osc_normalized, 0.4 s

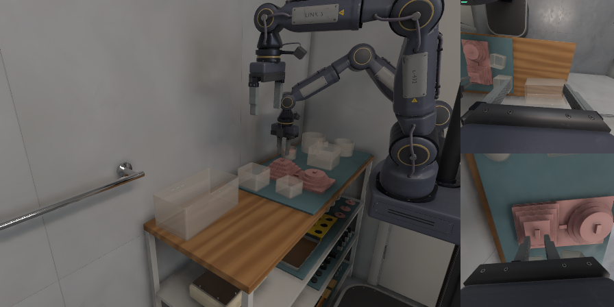R 545 13 118, 0 0 -100, -100 0 0, 28. L 406 399 387, 0 0 -100, 0 100 0, 110. Base. Camera -11 1081 534, 59 -73 -34, -78 -63 0

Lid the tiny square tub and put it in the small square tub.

[-0.003, 0.003, -0.149, 0.000, 0.000, 0.000, 0.50, 0.000, 0.000, 0.000, 0.000, 0.000, 0.000, -1.00, 0.000, 0.000, 0.000]
